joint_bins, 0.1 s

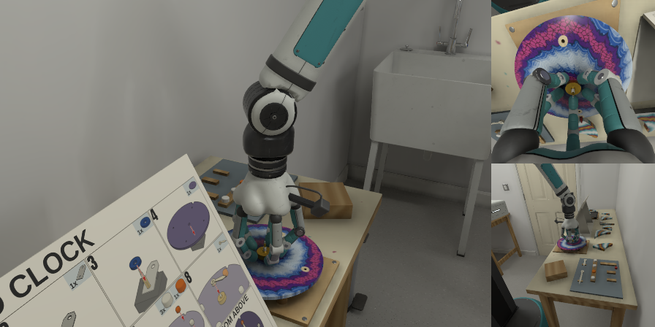R joints -38 51 99 0 30 10, 485 331 53, 0 0 -100, 88 47 0, 33, tips 0 -25 147, 23 -7 146, 14 19 146, -14 20 147, -24 -8 146. Torso joints 835. Base. Camera 192 906 524, 45 -78 -43, -86 -50 1

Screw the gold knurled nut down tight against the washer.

128 128 128 128 128 89 53 128 128 128 128 128 128 128 128 128 128 128 128 128 128 128 128 128 128 128
